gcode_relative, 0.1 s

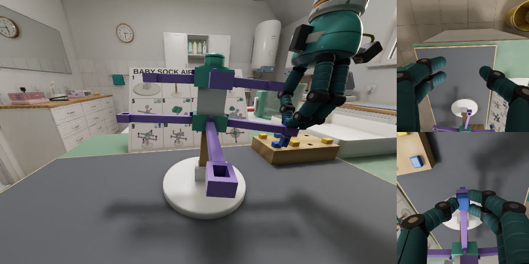R 402 -216 153, 0 17 -99, -99 12 2, 9, tips 0 -13 145, 12 14 145, -12 14 146. L 432 376 310, 0 0 -100, 100 -9 0, 46, tips 0 32 145, 12 -31 147, -12 -31 146. Base. Head -9 20. Camera 198 -13 211, 93 -14 -34, -15 -99 0

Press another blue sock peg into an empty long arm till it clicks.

T1 G91 G1 X0.4 Y1.7 Z5.9 A-0.9 B0.2 C0.0 S0.0
